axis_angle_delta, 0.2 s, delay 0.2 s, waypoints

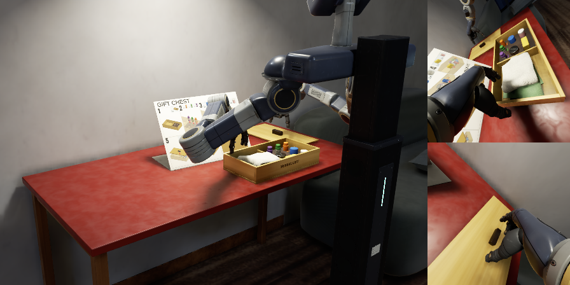R 649 -385 847, 5 1 -100, 99 14 5, 64, tips 15 -7 124, 15 100 125, 6 44 74, -10 40 66, -21 39 60. L 425 82 877, 2 -6 -100, -33 94 -6, 82, tips 15 2 124, 24 -95 125, 7 -95 125, -10 -40 66, -21 -39 59. Base. Camera -851 1201 1452, 75 -58 -31, -61 -79 0

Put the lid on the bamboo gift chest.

right position: 2.8 -2.4 -1.6; rotation: -0.04 -0.04 -1.00 6.6; gripper: 6.4; index: 0.0 0.0 0.0; middle: 0.0 0.0 0.0; ring: 0.0 0.0 -0.1; little: 0.0 0.0 0.0
left position: 0.0 0.1 0.0; gripper: 8.3; thumb: 0.1 0.1 0.0; index: 0.0 0.0 0.0; middle: 0.0 0.0 0.0; ring: 0.0 0.0 0.0; little: 0.0 0.0 0.0
base: 0.0 0.0 0.0
